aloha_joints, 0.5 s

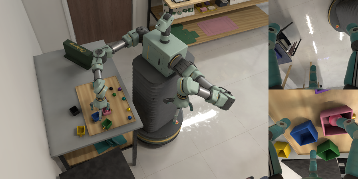R joints 88 8 -94 71 -129 99 97, 592 1 53, 14 -1 -99, -46 88 -7, 107, tips 0 -61 147, 54 31 147, -53 30 147. L joints 149 79 -111 117 -133 160 -118, 300 428 309, 0 0 -100, 0 -100 0, 142, tips 0 82 147, 71 -41 147, -71 -41 147. Torso joints 284. Base. Camera 974 855 1467, -39 -48 -79, -78 62 1
[2.603, 1.374, -1.945, 2.034, -2.322, 2.799, -2.066, 1.00, 0.000, 0.082, 0.147, 0.071, -0.041, 0.147, -0.071, -0.041, 0.147, 1.529, 0.132, -1.635, 1.243, -2.251, 1.722, 1.686, 0.75, 0.000, -0.061, 0.147, 0.054, 0.031, 0.147, -0.053, 0.030, 0.147, 0.284, 0.000, 0.000, 0.000]

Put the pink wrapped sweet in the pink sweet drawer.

[2.604, 1.374, -1.945, 2.035, -2.322, 2.800, -2.067, 1.00, 0.000, 0.082, 0.147, 0.071, -0.041, 0.147, -0.071, -0.041, 0.147, 1.552, 0.133, -1.632, 1.256, -2.245, 1.744, 1.696, 0.75, 0.000, -0.061, 0.147, 0.053, 0.030, 0.147, -0.053, 0.030, 0.147, 0.284, 0.000, 0.000, 0.000]
